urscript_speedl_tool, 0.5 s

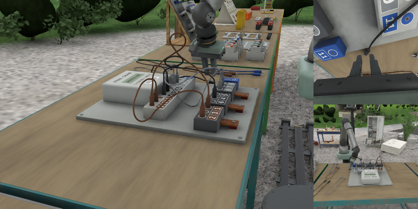R 191 314 1166, 18 94 29, -85 0 53, 18. Base. Camera 1170, 0 35 94, 100 1 0

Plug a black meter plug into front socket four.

speedl(in_tool([0.001, 0.010, 0.054, 0.20, -0.04, 0.55]), a=5)
rq_move(214)
set_base([0.000, 0.000, 0.000])
